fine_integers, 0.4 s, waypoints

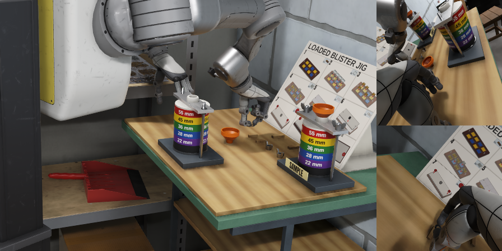R 762 39 50, 4 0 -100, 98 -22 4, 1, tips 18 39 122, 19 64 124, 7 48 68, -11 46 61. L 634 264 85, 0 0 -100, -13 99 0, 64, tips 12 -11 134, 25 -91 136, 7 -91 135, -11 -92 131. Base. Camera -668 -1013 685, 69 63 -34, 69 -72 6
76224,3868,5043,24290,19478,494,88,1773,3871,12206,1867,6352,12351,722,4806,6850,-1066,4562,6060,63448,26374,8463,-2004,31305,-19,6404,1202,-1078,13440,2477,-9090,13587,694,-9113,13545,-1148,-9151,13127,0,0,0

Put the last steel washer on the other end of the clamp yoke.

66389,7782,14773,24296,19490,445,0,1772,4477,12022,1959,5768,12095,724,4826,6827,-1061,4499,6111,63457,26375,8450,-2004,31302,-22,6435,1243,-1047,13442,2474,-9111,13587,690,-9133,13548,-1143,-9206,13124,-9,-8,0
